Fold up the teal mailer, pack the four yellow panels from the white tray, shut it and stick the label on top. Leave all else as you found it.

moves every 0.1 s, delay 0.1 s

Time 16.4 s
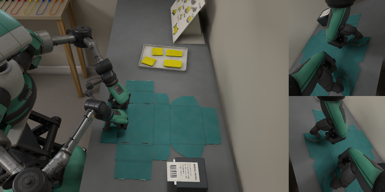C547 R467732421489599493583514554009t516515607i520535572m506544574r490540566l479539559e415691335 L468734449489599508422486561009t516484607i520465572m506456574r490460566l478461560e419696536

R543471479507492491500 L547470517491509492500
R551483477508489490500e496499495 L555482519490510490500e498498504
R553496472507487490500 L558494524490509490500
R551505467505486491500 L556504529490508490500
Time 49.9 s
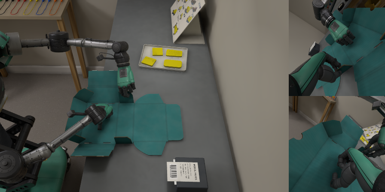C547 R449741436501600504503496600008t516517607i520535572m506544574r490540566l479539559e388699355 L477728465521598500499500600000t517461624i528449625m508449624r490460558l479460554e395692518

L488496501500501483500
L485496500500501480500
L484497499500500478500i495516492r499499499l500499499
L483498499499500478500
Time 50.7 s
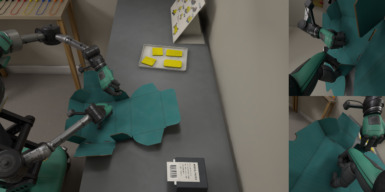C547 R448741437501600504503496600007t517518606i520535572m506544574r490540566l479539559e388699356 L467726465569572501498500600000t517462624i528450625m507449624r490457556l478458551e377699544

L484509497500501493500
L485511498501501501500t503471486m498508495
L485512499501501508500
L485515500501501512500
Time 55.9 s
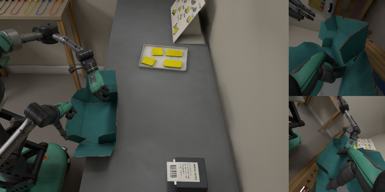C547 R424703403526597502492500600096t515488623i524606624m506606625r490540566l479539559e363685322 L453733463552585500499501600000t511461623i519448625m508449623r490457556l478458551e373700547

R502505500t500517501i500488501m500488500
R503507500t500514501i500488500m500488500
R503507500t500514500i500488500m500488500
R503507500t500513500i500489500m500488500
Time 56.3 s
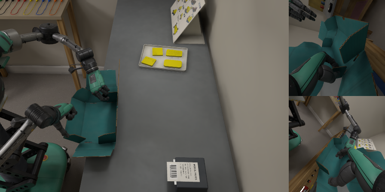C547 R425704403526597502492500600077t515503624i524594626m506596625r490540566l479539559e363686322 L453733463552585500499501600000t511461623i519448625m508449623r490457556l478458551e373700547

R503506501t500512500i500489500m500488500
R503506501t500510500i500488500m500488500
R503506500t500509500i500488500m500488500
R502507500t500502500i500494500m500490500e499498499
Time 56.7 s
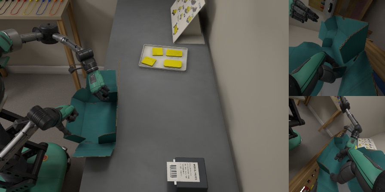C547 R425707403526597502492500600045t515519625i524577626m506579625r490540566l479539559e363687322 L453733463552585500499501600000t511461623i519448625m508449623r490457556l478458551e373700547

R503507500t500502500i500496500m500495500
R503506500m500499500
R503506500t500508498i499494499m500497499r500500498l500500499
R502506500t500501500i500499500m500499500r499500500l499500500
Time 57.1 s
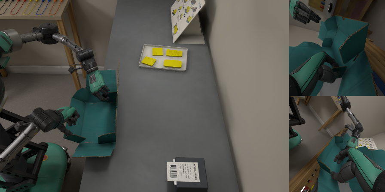C547 R426709403526597502492500600032t515523625i524570626m506571625r490540566l479539559e363686322 L453733463552585500499501600000t511461623i519448625m508449623r490457556l478458551e373700547

R503506500t500506499i500497499m500496499r500500499l500500499
R503506500t500498501i500502500m500500501r500500501l500500501
R503507500
R503507500
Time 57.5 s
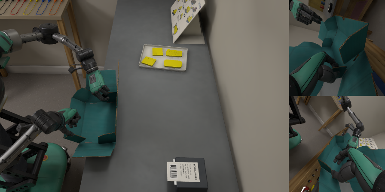C547 R427712403526597502492500600025t515528624i524567625m506568625r490540565l479539559e363687322 L453733463552585500499501600000t511461623i519448625m508449623r490457556l478458551e373700547

R503506500
R502504501
hold
hold
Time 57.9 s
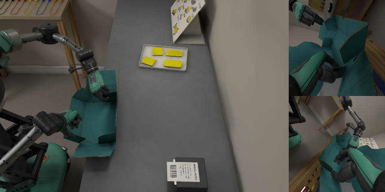C547 R427714403526597502492500600029t515525624i523568625m506569626r490540566l479539560e363688322 L453733463552585500499501600000t511461623i519448625m508449623r490457556l478458551e373700547

hold
R504510500500501500500t500506500i500496500m500494499
R506520501500502500500
R507526502500503501500m500494500
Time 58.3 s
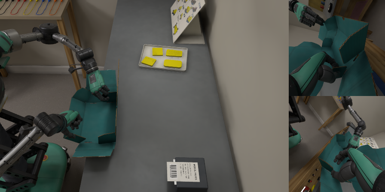C547 R428716403526597502493500600024t515528625i523567625m506566625r490540566l479539560e362688322 L453733463552585500499501600000t511461623i519448625m508449623r490457556l478458551e373700547

R507523502500503500500t500505500i500496500m500495500
R505515502t500504500i500496500m500495500
R502506501t500504500m500495500
Rt500505500i500496500m500495500
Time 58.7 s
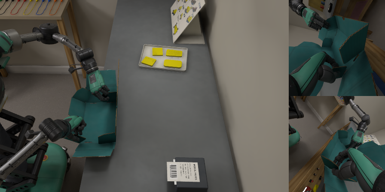C547 R430724404526597501496500600012t515534625i523562625m506559625r490540566l479539560e362691323 L453733463552585500499501600000t511461623i519448625m508449623r490457556l478458551e373700547

Rt500505500i500496500m500495500
Rt500505500i500496500m500495500
Rt500505500i500496500m500495500
Rt500505500i500496500m500496500
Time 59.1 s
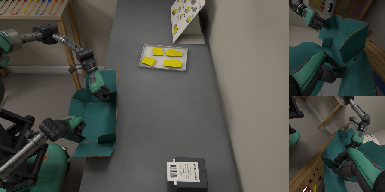C547 R430724404526596501496500600003t515538625i523558625m506554625r490540566l479539560e362691323 L453733463552585500499501600000t511461623i519448625m508449623r490457556l478458551e373700547

Rt500500499i500496500m500500499
Ri500495500m500500499
Rt500510497i500497499m500495498l500500499
Rt502523492i498493496m499489495r500500497l500500498 Lt507472487
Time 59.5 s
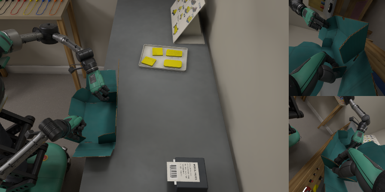C547 R430724404526596501496500600002t515538625i524555626m506553625r490540566l479539560e362691323 L453733463552585500499501600000t511461623i519448625m508449623r490457556l478458551e373700547

Rt503533486i497489494m499486493l501500497
Rt504533484i497486493m498485491r500500497
Rm500484491r500500497l501501497
Rr500500497
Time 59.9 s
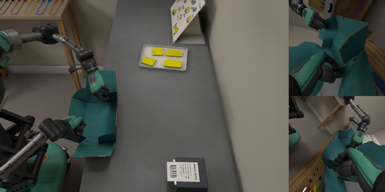C547 R430724404526596501495500600000t515541625i523554625m503552625r490540563l479539557e362691323 L453733463552585500499501600000t511460623i519448625m508449623r490457556l478458551e373700547

Rt503531484r500500497l501500498
Rr500500497l500500498
hold
Rr500501497l500500498
hold
Rl500501498
hold
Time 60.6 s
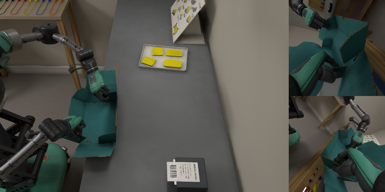C547 R430724404526596501496500600000t516541625i525554625m505552625r490540558l479540553e362691323 L453733463552585500499501600000t511460623i519448625m508449623r490457556l478458551e373700547

R503502500t503531485r499501499
R506504502500500499500
R509506503501500498500
R510507502r500502499l500501499
R511509501501499500500
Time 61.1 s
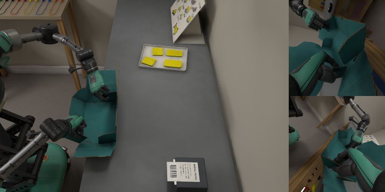C547 R431724404528596502496499600000t515541625i525553624m505552626r490542557l478541551e363692323 L453733463552585500499501600000t511460623i519448625m508449623r490457556l478458551e373700547

R511510501502499501500m499483490
R511511500503499502500
R510511500504499502500
R510512499504499503500
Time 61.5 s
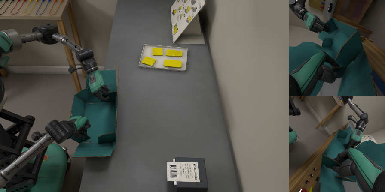C547 R435725405527596505495496600000t515541625i525553624m507552626r490543556l478542551e365693325 L453733463552585500499501600000t511460623i519448625m508449623r490457556l478458551e373700547

R510513498505499505500
R510513497505498506500
R510514496506498507500m498482489
R509515496507498508500e507505507
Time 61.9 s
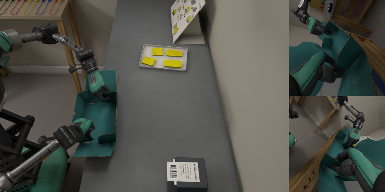C547 R438727405521597513493489599000t515541624i525554624m507553626r490543556l478542550e367696327 L453733463552585500499501600000t511460623i519448625m508449623r490457556l478458551e373700547

R509515495507499510500t504530485m498481488
R507513496506499509500
R504511497
hold
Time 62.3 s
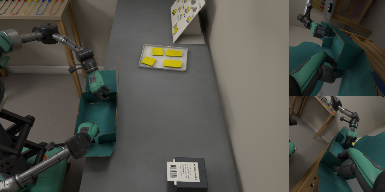C547 R441730404509597522494478597000t516542624i525555625m506553626r490543556l478542550e370697330 L453733463552585500499501600000t511460623i519448625m508449623r490457556l478458551e373700547

Rt503528486i495484493m498481487
hold
Rr500499505l501499504
Rm497480487
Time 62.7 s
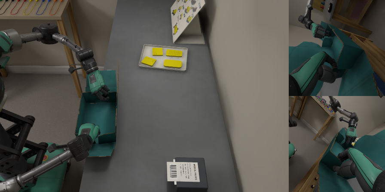C547 R442730404507597523494477597000t516542624i524555625m507553626r490543556l478542550e370698331 L453733463552585500499501600000t511460623i519448625m508449623r490457556l478458551e373700547

Rm497483489r500499505l501499505
Rr500498503l501499504
Rr500497502l502499503
Rr500497502l502498502
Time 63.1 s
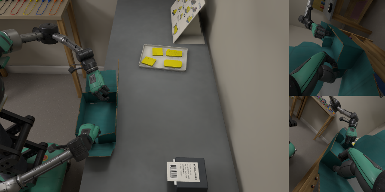C547 R442731404508597523494477597000t516543624i523556625m508553626r490542562l479540556e370698330 L453733463552585500499501600000t511460623i519448625m508449623r490457556l478458551e373700547

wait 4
Rr500498502l500498503
hold
Rm497485491r500498503
Rr500498503l501499503
Rr500498503
Rr500498502l502499502
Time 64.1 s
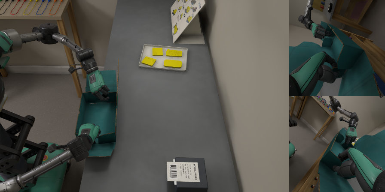C547 R442731404508597523494477597000t516543624i523556625m507553626r490537566l479536561e370698330 L453733463552585500499501600000t511460623i519448625m508449623r490457556l478458551e373700547

hold
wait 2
R501506500500500505500
R502507500499500509500
R502507501499500512500
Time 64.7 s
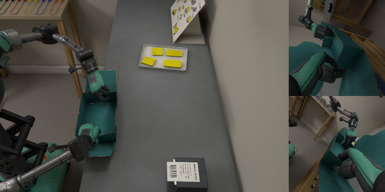C547 R442731404507597523494477597000t516543624i523556625m507554627r491535569l481535563e371698331 L453733463552585500499501600000t511460623i519448625m508449623r490457556l478458551e373700547

R501507501499500512500
R501507500500499512500
R501507500499499511500
R501506500499500508500
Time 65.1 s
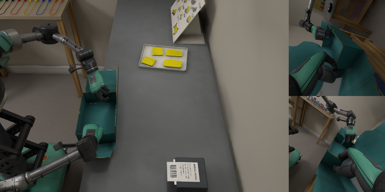C547 R442731404490597523498477597000t515543624i523556625m507554626r491535569l481535563e376698336 L453733463552585500499501600000t511460623i519448625m508449623r490457556l478458551e373700547

Rr500498503l501499503
Rm499489494
R500508500r500498503l501499504
Rr499499504l501499503
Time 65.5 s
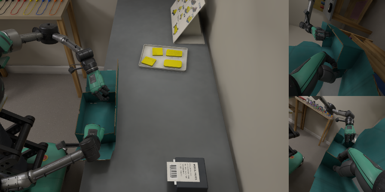C547 R442731404486596522499477597000t515543624i523556625m507554626r491533570l481534565e377698337 L453733463552585500499501600000t511460623i519448625m508449623r490457556l478458551e373700547

Rm497488494r499500505l501499503
Rr499500506
hold
hold
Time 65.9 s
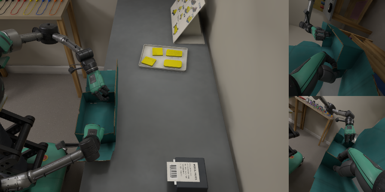C547 R442731404486596522499477597000t515544624i523556625m507554626r490531573l480532568e377698337 L452733463552585500499501600000t511460623i519448625m508449623r490457556l478458551e373700547

R501510500 L502504501t504483493i501509496m498507497
R501512500 L502503501500500501500t501497499i500501499m500501499
R501513500 L502501500t500501500i499499500m500499500
Rr501500502 L502500500500500500500t500501500i499499500m500499500
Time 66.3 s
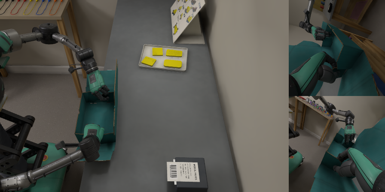C547 R442731404486596522499477597000t515544624i523556625m507555626r490531574l480532568e377698337 L452733463552585500499500600000t511461623i521448625m508448623r490457556l478458551e373700547

Ri498486495r502499503 L502499500t500501500i499498500m500499500
Rr502500504 L500497500t500502500i499497500m501498500
Ri498486494r501501506 L493487500t501508500i500491500m501492500r500502502l500501502
Rr500502508 L486475502500500501500t503514500i501490500m501488501r500501504l500501503
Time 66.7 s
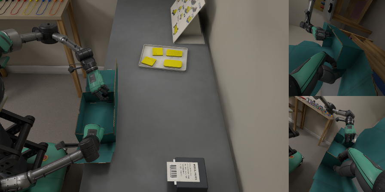C547 R442731404487597522499477597000t515544623i523557626m507555626r492529573l481532568e377698337 L452732464553585500499501600003t511464623i519446625m508446623r490457556l478458551e373700547

Rr498503508 L483466509498499505500t503517501i501485501m500483502r500502507l501502506
L484463520497498509500t502518501i502484501m500484502l501501503
L490465532495497515500t501517501i502480501m501480501r500500504l501502504e489481513
L495469541494496519500t501511500i502485500m500486500r500500502l501501503
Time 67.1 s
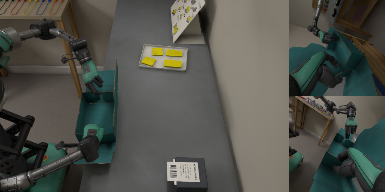C547 R442731404487597522499477597000t515544623i523557626m507555626r492529575l481532568e376698337 L445719467548588499498503600036t514481624i521431626m508429625r490459562l478460556e369695552

L499473547492495521500i502489500m498491500r500500502
L499479549491495520500i501495499l500500502
L500489552490495514500r500501501
L500501554489496508500r500501501
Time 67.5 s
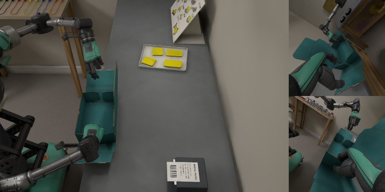C547 R442731404487597523499477597000t515544623i523557626m507555626r491530576l481532568e376698337 L441708485524597491489512599061t515491624i523415626m507415625r490459564l479461559e364689556

L500509555488496504500r500501501
L500512553488497502500
L500511543490497502500
L501509531493498501500
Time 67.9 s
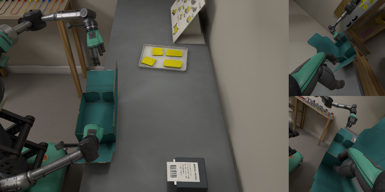C547 R442731404487597523499477597000t515544623i523557626m507555626r491530576l481532568e376698336 L439709507518595475483528595062t515492624i523415625m507415625r490460566l478461559e353688562

L502505516
hold
L503502500500500501500
hold
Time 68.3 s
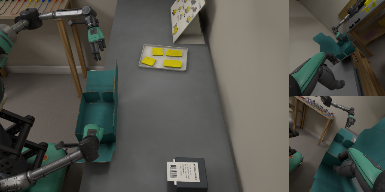C547 R442731404487597523499477597000t515544623i523557626m507555626r491530576l481532568e376698336 L439711515518593470481534592062t515492624i523415625m507415625r490460566l479461559e349688563

hold
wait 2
L503501499
hold
L503502499
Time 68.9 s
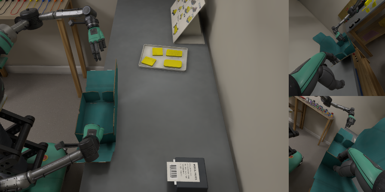C547 R442731404487597523499477597000t515544623i523557626m507555626r491530576l481532568e376698337 L439711515518594470481534592062t515492624i523415625m507415625r490460566l479461559e349688563

hold
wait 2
L503513499497500500500
L504525497493501500500e499504500
L504536496489502500500e500508499
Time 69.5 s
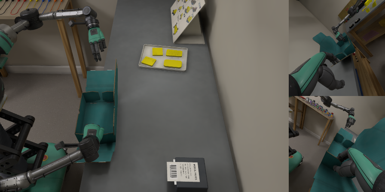C547 R442731404487597523499477597000t515544623i523557626m507555626r491530576l481532568e376698337 L439713514518593468481535592062t515492624i523415625m507415625r490460566l479461559e349688563

L505537493488503500500e503512497
L505527482490503500500
L505511470493504499500
L505494463496505498500
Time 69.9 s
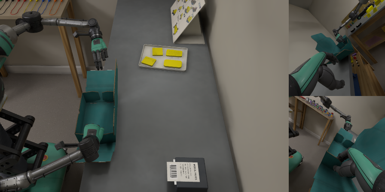C547 R442731404487597523499477597000t515544623i523557626m507555626r491530576l481532568e376698336 L440726510517587454484548586062t515492624i523415625m507415625r490460566l479461559e350693562

L505486462498505497500
L505486459500507497500
L506486459501508497500m500498500
L506486459503508497500m501499500
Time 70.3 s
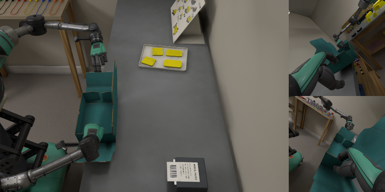C547 R442731404487597523499477597000t514544623i523556625m507555626r491531578l481532568e377698337 L442720496518584448493554584062t515492624i523415625m506414625r490460566l479461559e355696560

L505490460504507496500e521501488
L505493466504505497500
L504496476503503498500m500500501
L503499487
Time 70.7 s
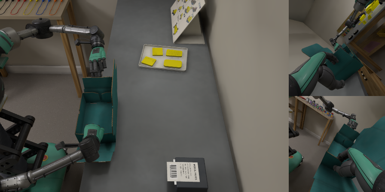C547 R442731404487596523499477597000t515544623i523557625m507555626r491531578l481532568e376698337 L443715480517585450504550586063t515492624i523415625m507414625r490460566l479461559e364697555

hold
Lm500501500
hold
L502501499t500496500i500504500m500503499
L502502494t500491500i500509500m500508499
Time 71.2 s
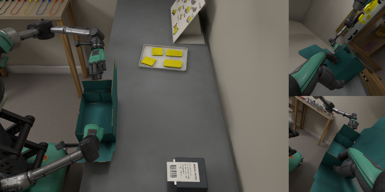C547 R442731404487596523499477597000t515544623i523557625m507555626r491531578l481532568e376698337 L443715477517585451505549587062t515492624i523415625m507415626r490460566l479461559e365697553

L502503489500499500500t500487500i500513500m500512499
L502505485t500488500i500512500m500512500
L502506485t500494500i500503500m500507500
L502507486502500501500t501494499i500503500
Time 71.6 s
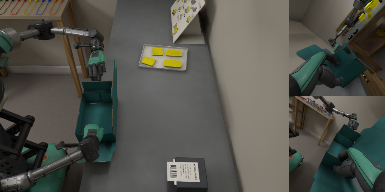C547 R442731404487596523499477597000t515544623i523557625m507555626r491531578l481532568e376698337 L444715473518585451505549587039t515480624i523427625m507426625r490460566l479461559e366698553

L502508487t501484496i499508498m499507498r500500497l501500498
L502508488502500500500t502473492i499515497m499512496l501500497
L502509490502499500500t502475492i499514497m499513496r500500497
L502509492503499500500t501486496m500508498r500500497l501500497
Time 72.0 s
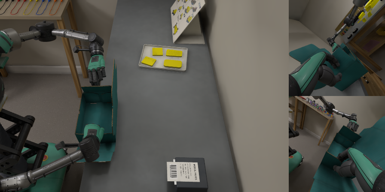C547 R442731404487596523499477597000t515544623i523557625m507555626r491531578l481532568e377698337 L444718468517586452505548588014t516464621i523436624m506435623r490460564l479461558e368699551

L502509493t498520507i501491503m501490505r500500502l500500502
L502510493502500501500i502487504m501486506r500499503
L502512493502500501500t499519505i502484504m501484505
L502512492502500501500i502484504m501489503r500500502l500500502
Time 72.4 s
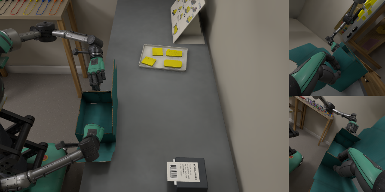C547 R442731404487597523499477597000t514544623i523557625m507555626r491531578l481532568e377698337 L444720466518587455504545589014t515467623i522442623m506436624r490460564l479461558e369700550

L501511492503500501500t500502500i502483504m500499500
L500511494507499500500i502488502m500504499
L500510496512498500500m500505498
L500510498514497501500i500501500m500504499e507487499
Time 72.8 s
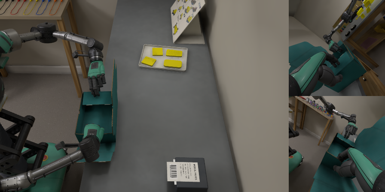C547 R442731404487596523499477597000t515544623i523557625m507555626r491531578l481532568e376698337 L443723463518590459503541591034t515475624i524424627m507428626r490460566l479461560e370700549

L501510499514497501500i499507499m500504499
L501508500509498500500i499508499
L502505500i499506499m500504500
L502504501501500501500i499505499
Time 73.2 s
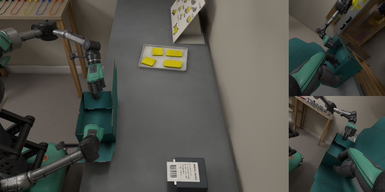C547 R442731404487596523499477597000t515544623i523557625m507555626r491531578l481532568e377698337 L443726463519595476500525597031t515475624i524427626m506430625r490460566l479461560e372696549

Li499505499
Li499505499
L502504501501500500500t500498500i500502500m500502500
L501505501505500500500t500495500i500501500m500501500
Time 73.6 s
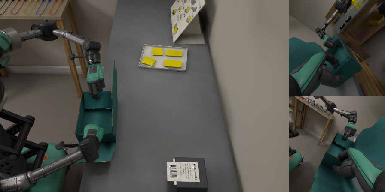C547 R442731404487596523499477597000t514544623i523557625m507555626r491531578l481532568e376698337 L443726463518595476499524597029t515475624i524430626m506431626r490460566l479461560e373696549

L501506501509499499500
L500507500512498499500t500495500
L500508500514497499500t500496500
L500509499516497500500t500496500
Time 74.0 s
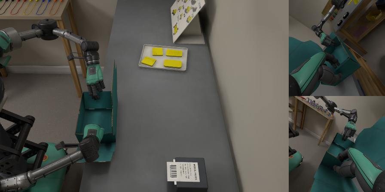C547 R442731404487597523499477597000t514544623i523557625m507555626r491531578l481532568e376698337 L443727463520597484499517599025t515470624i524430626m506431626r490460566l479461560e374694548

L501509499516497500500t500496500
L502508499513497501500t500496500
L502507500509498501500t500496500
L502505501505499500500t500496498i500504499m500503499
